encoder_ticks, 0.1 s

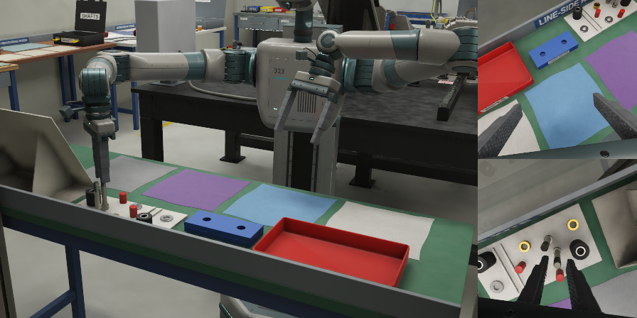R joints 95 49 -91 79 -87 93 -110, 685 -404 108, 0 0 -100, -64 -77 0, 32. L joints 114 39 -91 138 -92 76 -111, 483 85 226, 38 -24 -89, -53 -85 0, 128. Torso joints 627. Base. Camera 1837 370 645, -89 -30 -34, -32 95 1
3129,2607,1013,2948,1053,3110,794,32,3347,2496,1017,3612,1003,2909,789,128,627,0,0,2048

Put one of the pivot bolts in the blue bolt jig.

3105,2611,1009,2956,1040,3084,798,32,3347,2496,1017,3613,1003,2909,789,128,627,0,0,2048
